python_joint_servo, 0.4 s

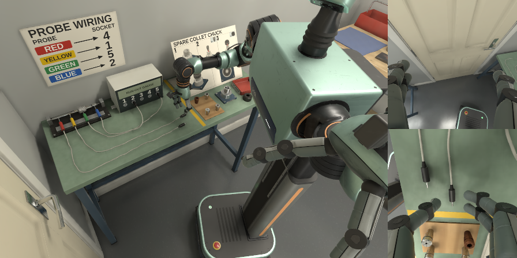R joints -19 45 124 43 -96 81, 323 -356 60, -1 1 -100, 53 -85 -1, 35, tips 0 -27 145, 12 26 146, -12 26 147. L joints 72 110 137 -66 101 -40, 284 385 614, 71 18 -68, 23 -97 -3, 126, tips 0 75 145, 12 -74 147, -12 -74 147. Torso joints 839. Base. Camera 421 481 883, -13 -64 -76, -99 12 6
right.servo_j([-0.327, 0.787, 2.158, 0.753, -1.675, 1.422])
right.gripper.move(0.035)
right.move_thumb(0.000, -0.027, 0.145)
right.move_index(0.012, 0.026, 0.146)
right.move_middle(-0.012, 0.026, 0.147)
left.servo_j([1.255, 1.920, 2.388, -1.150, 1.766, -0.693])
left.gripper.move(0.126)
left.move_thumb(0.000, 0.075, 0.145)
left.move_index(0.012, -0.074, 0.147)
left.move_middle(-0.012, -0.074, 0.147)
torso.move(0.839)
base.move(0.000, 0.000, 0.000)

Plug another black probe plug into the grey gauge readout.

right.servo_j([-0.340, 0.720, 2.125, 0.677, -1.658, 1.371])
right.gripper.move(0.028)
right.move_thumb(0.000, -0.024, 0.146)
right.move_index(0.012, 0.023, 0.147)
right.move_middle(-0.012, 0.022, 0.147)
left.servo_j([1.256, 1.918, 2.388, -1.150, 1.769, -0.693])
